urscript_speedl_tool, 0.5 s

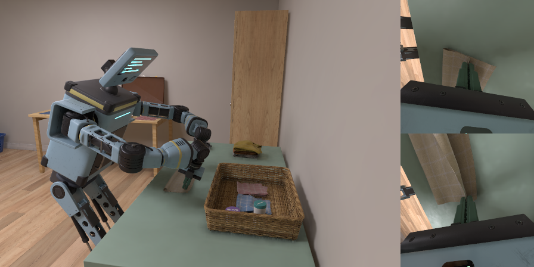R -63 589 1264, -31 93 19, 93 34 -16, 2. L -53 589 1504, -35 94 -2, 92 34 -21, 2. Base. Camera 622, 0 25 97, 100 -1 0

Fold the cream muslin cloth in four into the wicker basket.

speedl(in_tool([0.001, 0.001, -0.004, 0.00, 0.00, 0.00]), a=5) # right
rq_move(204) # right
speedl(in_tool([-0.003, 0.004, -0.005, 0.02, 0.00, -0.01]), a=5) # left
rq_move(206) # left
set_base([0.000, 0.000, 0.000])
